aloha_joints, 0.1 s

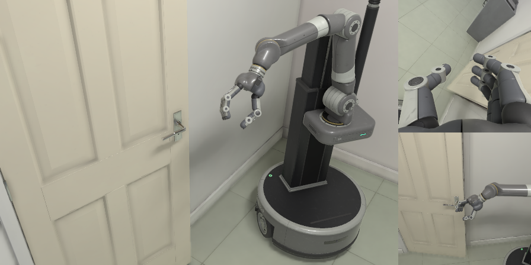R joints 80 5 5 95 13 44 8, 294 -618 1075, 43 -60 -68, -44 -79 43, 48, tips 0 -44 176, 30 27 178, 0 27 178, -30 27 178. Torso joints 519. Camera 1480 -1107 1934, -77 23 -59, 29 96 0
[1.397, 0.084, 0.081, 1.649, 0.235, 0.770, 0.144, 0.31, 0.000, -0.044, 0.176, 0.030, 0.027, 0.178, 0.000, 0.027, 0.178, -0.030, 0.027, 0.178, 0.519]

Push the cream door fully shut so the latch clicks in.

[1.310, 0.164, 0.038, 1.558, -0.082, 0.740, 0.415, 0.22, 0.000, -0.032, 0.176, 0.030, 0.022, 0.178, 0.000, 0.022, 0.178, -0.030, 0.022, 0.178, 0.519]
